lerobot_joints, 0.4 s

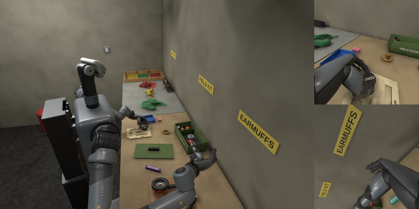R joints -28 48 21 117 -70 30 -129, 497 -319 1106, 51 86 4, 81 -46 -36, 96, tips 17 -13 122, 29 106 123, 6 107 125, -18 107 121. L joints -32 79 -18 119 6 -9 113, 426 324 835, 17 -62 -77, -92 -38 10, 23, tips 17 -18 124, 25 -69 125, 6 -45 64, -14 -43 56. Torso joints 676. Base. Camera 28 -810 1709, 36 80 -48, 91 -42 -1
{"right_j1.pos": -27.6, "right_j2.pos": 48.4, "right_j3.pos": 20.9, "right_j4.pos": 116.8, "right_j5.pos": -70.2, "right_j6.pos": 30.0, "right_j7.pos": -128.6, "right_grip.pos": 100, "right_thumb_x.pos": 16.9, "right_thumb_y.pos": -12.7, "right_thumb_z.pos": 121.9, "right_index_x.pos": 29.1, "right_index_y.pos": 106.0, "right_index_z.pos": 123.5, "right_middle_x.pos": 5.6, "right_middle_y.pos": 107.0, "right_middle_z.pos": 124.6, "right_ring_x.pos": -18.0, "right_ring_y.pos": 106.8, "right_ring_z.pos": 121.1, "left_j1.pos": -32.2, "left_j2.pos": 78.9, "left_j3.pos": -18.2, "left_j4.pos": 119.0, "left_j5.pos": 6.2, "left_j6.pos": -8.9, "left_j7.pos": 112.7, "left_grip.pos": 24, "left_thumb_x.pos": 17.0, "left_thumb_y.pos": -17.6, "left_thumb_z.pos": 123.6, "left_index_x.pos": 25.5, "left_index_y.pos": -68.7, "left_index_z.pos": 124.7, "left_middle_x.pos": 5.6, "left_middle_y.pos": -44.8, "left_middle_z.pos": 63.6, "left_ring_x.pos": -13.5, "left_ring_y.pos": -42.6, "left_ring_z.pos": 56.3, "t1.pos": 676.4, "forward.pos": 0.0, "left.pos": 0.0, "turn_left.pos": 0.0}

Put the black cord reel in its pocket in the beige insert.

{"right_j1.pos": -27.5, "right_j2.pos": 48.4, "right_j3.pos": 20.8, "right_j4.pos": 116.8, "right_j5.pos": -70.2, "right_j6.pos": 30.0, "right_j7.pos": -128.6, "right_grip.pos": 100, "right_thumb_x.pos": 16.8, "right_thumb_y.pos": -12.7, "right_thumb_z.pos": 121.9, "right_index_x.pos": 29.1, "right_index_y.pos": 105.9, "right_index_z.pos": 123.5, "right_middle_x.pos": 5.6, "right_middle_y.pos": 107.0, "right_middle_z.pos": 124.6, "right_ring_x.pos": -18.0, "right_ring_y.pos": 106.8, "right_ring_z.pos": 121.1, "left_j1.pos": -30.6, "left_j2.pos": 77.4, "left_j3.pos": -20.1, "left_j4.pos": 117.7, "left_j5.pos": 5.9, "left_j6.pos": -8.8, "left_j7.pos": 111.7, "left_grip.pos": 8, "left_thumb_x.pos": 20.5, "left_thumb_y.pos": -36.6, "left_thumb_z.pos": 120.3, "left_index_x.pos": 23.5, "left_index_y.pos": -50.7, "left_index_z.pos": 119.4, "left_middle_x.pos": 5.6, "left_middle_y.pos": -44.8, "left_middle_z.pos": 63.5, "left_ring_x.pos": -13.4, "left_ring_y.pos": -42.6, "left_ring_z.pos": 56.2, "t1.pos": 676.4, "forward.pos": -0.1, "left.pos": 0.0, "turn_left.pos": 0.0}
